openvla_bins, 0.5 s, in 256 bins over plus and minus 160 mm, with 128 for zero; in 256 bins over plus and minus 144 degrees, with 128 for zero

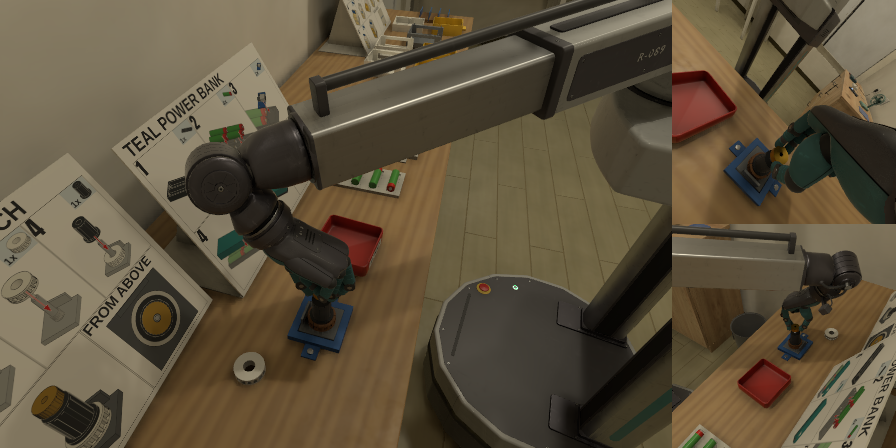R -21 94 586, -1 73 68, 100 8 -6, 18, tips 14 31 122, 23 64 123, 6 63 122, -8 29 64, -17 31 57. Camera 1358, 1 -73 -68

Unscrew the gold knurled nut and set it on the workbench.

140 146 104 128 141 141 9 129 128 128 128 128 128 128 128 128 128 128 128 128 128 128
